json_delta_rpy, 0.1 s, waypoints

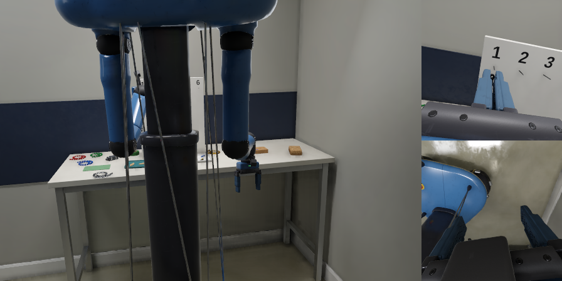R 318 -274 726, -15 -1 -99, 40 -91 -5, 94. L 568 252 1166, 97 24 0, 24 -97 0, 8. Base. Camera -1088 -168 1283, 97 4 -23, 4 -100 -2

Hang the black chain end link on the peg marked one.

{"right": {"position": {"x": 0.1, "y": -0.1, "z": 0.0}, "rotation": {"roll": 0.2, "pitch": 0.0, "yaw": -0.3}}, "left": {"position": {"x": 0.1, "y": 0.6, "z": 0.1}, "rotation": {"roll": 0.0, "pitch": -0.1, "yaw": 0.1}, "grip": 0.00}, "base": {"forward": 9.4, "left": -8.4, "turn_left": 0.5}}
